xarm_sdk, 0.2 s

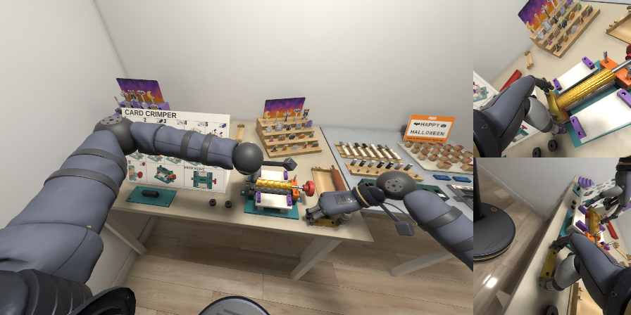R 443 -201 14, 0 0 -100, -11 99 0, 67, tips 15 5 124, 24 87 125, 6 88 125, -10 40 64, -21 39 58. L 502 54 88, 0 -2 -100, -99 -10 0, 84, tips 15 3 124, 24 -96 126, 7 -96 125, -10 -41 64, -21 -40 57. Base. Camera 131 20 525, 72 18 -67, 25 -97 0
right.set_servo_cartesian([443.0, -201.1, 14.4, -180.0, 0.0, -173.9])
right.set_gripper_position(595)
right.move_thumb(14.8, 5.1, 124.2)
right.move_index(23.8, 87.0, 125.1)
right.move_middle(6.4, 87.5, 124.9)
right.move_ring(-9.7, 39.9, 63.7)
right.move_little(-21.0, 39.4, 57.5)
left.set_servo_cartesian([501.8, 54.2, 88.0, 179.8, -1.0, -84.1])
left.set_gripper_position(744)
left.move_thumb(14.8, 3.1, 124.4)
left.move_index(23.7, -95.8, 125.6)
left.move_middle(6.6, -96.1, 125.3)
left.move_ring(-9.8, -40.8, 63.8)
left.move_little(-21.3, -39.8, 57.1)
base.move(0.0, 0.0, 0.0)

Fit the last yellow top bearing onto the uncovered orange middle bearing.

right.set_servo_cartesian([443.1, -200.9, 14.5, -179.9, 0.1, -173.8])
right.set_gripper_position(462)
right.move_thumb(16.2, 29.4, 122.3)
right.move_index(23.0, 73.0, 124.6)
right.move_middle(5.9, 75.6, 123.5)
right.move_ring(-9.7, 39.9, 60.8)
right.move_little(-20.0, 39.4, 55.2)
left.set_servo_cartesian([501.8, 55.0, 103.2, 179.8, -1.0, -84.1])
left.set_gripper_position(743)
left.move_thumb(14.9, 3.0, 124.4)
left.move_index(23.6, -96.0, 125.6)
left.move_middle(6.5, -96.7, 125.3)
left.move_ring(-9.8, -40.9, 65.1)
left.move_little(-21.6, -39.9, 58.5)
base.move(0.1, 0.0, 0.0)
